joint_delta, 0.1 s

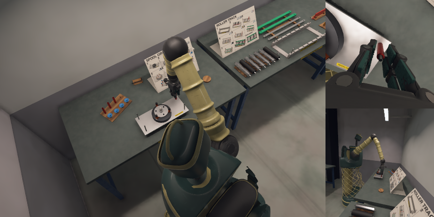R joints 137 8 -22 112 20 -26 -40, 637 -462 961, 0 -1 -100, 0 -100 1, 25. Torso joints 707. Base. Camera -114 219 2289, 45 -33 -83, -70 -71 -11

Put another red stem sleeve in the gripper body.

R502499499501500498500500 B500500500
